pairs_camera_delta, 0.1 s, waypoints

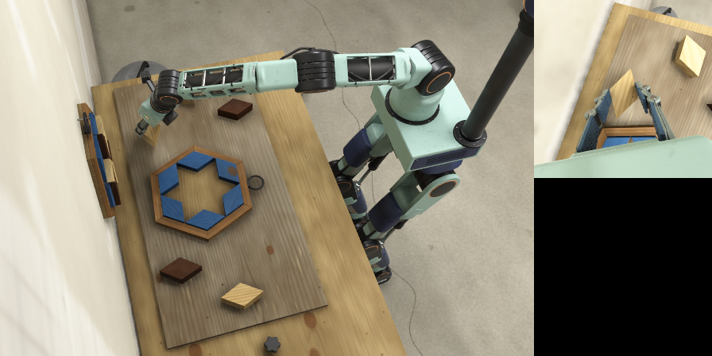R -334 -152 1704, -37 24 90, 63 -65 43, 54. Base. Camera 1509, 5 -51 -86

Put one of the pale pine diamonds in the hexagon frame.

position x=+52 y=+48 z=-28 rotation rx=+0.4 ry=-2.2 rz=-5.1 grip=-10 | base forward=+0 left=+0 turn_left=+0.0
